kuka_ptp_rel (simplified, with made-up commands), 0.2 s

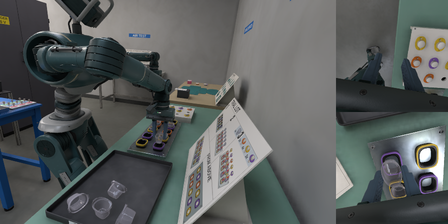R joints 97 38 -113 107 -91 71 -11, 432 -156 78, 1 -1 -100, -98 19 -1, 34. L joints 96 95 -93 116 -89 94 -89, 330 449 173, 0 1 -100, 94 -35 -1, 38. Torso joints 438. Base. Camera 468 -856 414, -1 95 -31, 100 3 7

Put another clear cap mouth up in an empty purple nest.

R: PTP_REL {A1 -0.02, A2 0.02, A3 0.00, A4 -0.16, A5 0.05, A6 0.00, A7 -0.19}
R: GRIP(32.1)
